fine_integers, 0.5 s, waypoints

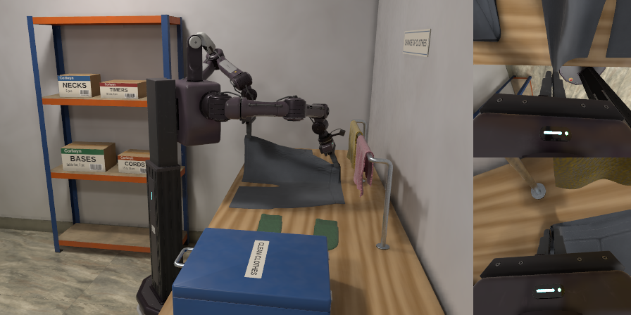R 682 -256 91, 37 -20 -91, -68 -72 -13, 7. L 367 48 209, 4 6 -100, -69 -72 -8, 2. Base. Camera -709 -1822 674, 46 85 -26, 88 -47 0
68195,-25640,9109,27988,-11630,6686,666,36674,4847,20928,-28451,11394,-264,250,0,0,0

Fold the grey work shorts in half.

68058,-25833,9211,27994,-11650,6706,748,36518,4657,21022,-28411,11388,-261,87,-6816,-9741,578
